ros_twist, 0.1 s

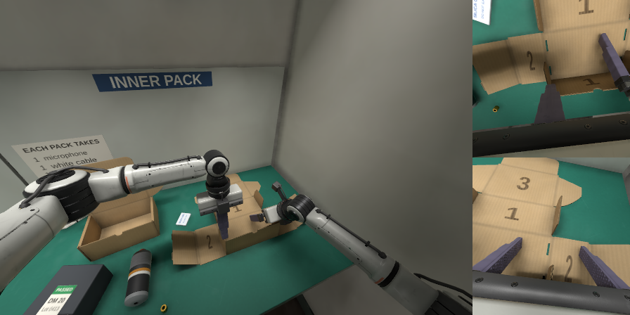R 624 -59 20, 54 29 -79, 49 -87 1, 127. L 457 91 98, -15 -8 -99, 47 -88 0, 0. Base. Camera 155 11 589, 84 11 -53, 13 -99 0

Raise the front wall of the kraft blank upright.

right_twist: {linear: {x: -0.019, y: -0.007, z: 0.011}, angular: {x: 0.25, y: -0.54, z: 0.11}}
right_gripper: {position: 0.128}
left_twist: {linear: {x: 0.020, y: 0.008, z: 0.010}, angular: {x: 0.00, y: -0.07, z: 0.00}}
left_gripper: {position: 0.000}
cmd_vel: {linear: {x: 0.000, y: 0.000}, angular: {z: 0.00}}
